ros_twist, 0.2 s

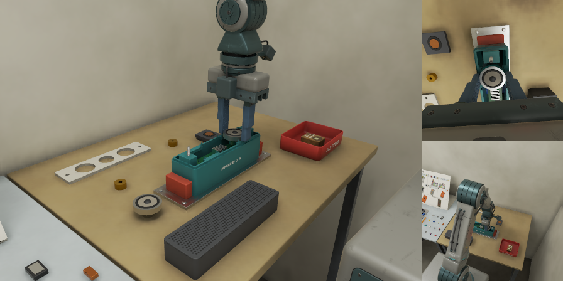R 485 27 876, 0 0 -100, -99 -10 0, 45. Camera 70 514 1138, 64 -65 -41, -70 -71 2

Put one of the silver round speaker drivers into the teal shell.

twist: {linear: {x: 0.000, y: 0.000, z: 0.000}, angular: {x: 0.00, y: 0.00, z: 0.00}}
gripper: {position: 0.059}
